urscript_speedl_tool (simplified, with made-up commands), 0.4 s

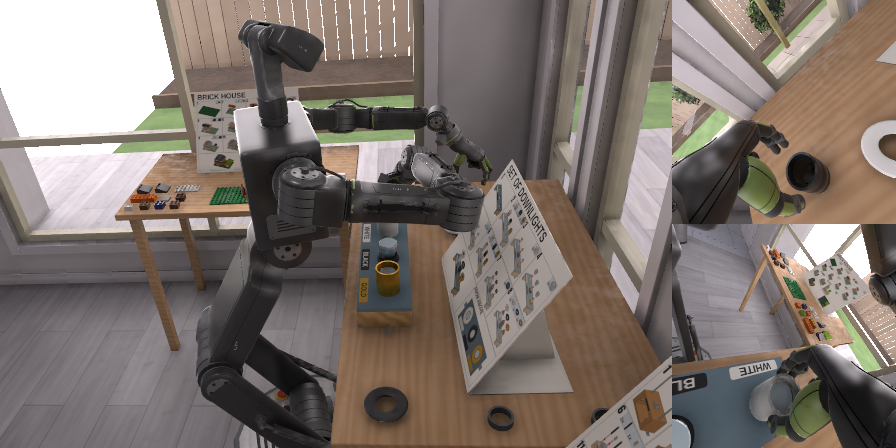R 73 812 1356, 0 100 -1, -64 1 77, 50, tips 11 13 124, 25 77 125, 6 79 125, -10 40 58, -21 41 53. L 350 835 1571, 0 100 1, -97 0 23, 66, tips 15 -7 125, 24 -88 126, 6 -87 126, -10 -40 66, -22 -39 60. Base. Camera 1752, -4 52 85, 100 8 0

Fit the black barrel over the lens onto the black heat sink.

right: speedl(in_tool([0.003, 0.003, -0.002, -0.01, 0.01, -0.07]), a=5)
right: rq_move(162)
right: set_thumb([0.012, 0.002, -0.001])
right: set_index([-0.003, 0.001, -0.001])
right: set_middle([0.000, 0.000, 0.000])
right: set_ring([-0.002, 0.002, -0.003])
right: set_little([-0.001, 0.002, -0.002])
left: speedl(in_tool([-0.001, 0.000, 0.001, 0.00, 0.00, 0.00]), a=5)
left: rq_move(81)
left: set_thumb([0.000, 0.000, 0.000])
left: set_index([0.000, 0.000, 0.000])
left: set_middle([0.000, 0.000, 0.000])
left: set_ring([0.000, 0.000, 0.000])
left: set_little([0.000, 0.000, 0.000])
set_base([0.000, 0.000, 0.000])
